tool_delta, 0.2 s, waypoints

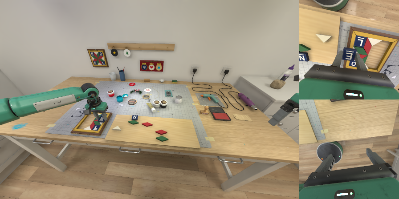R 536 302 249, 0 100 0, 100 0 -3, 110. L -311 490 439, 0 100 1, -100 0 9, 41. Base. Camera 564, 0 61 79, 100 0 0

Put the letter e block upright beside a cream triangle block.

R500500500 L517567507500500500495 B500500500
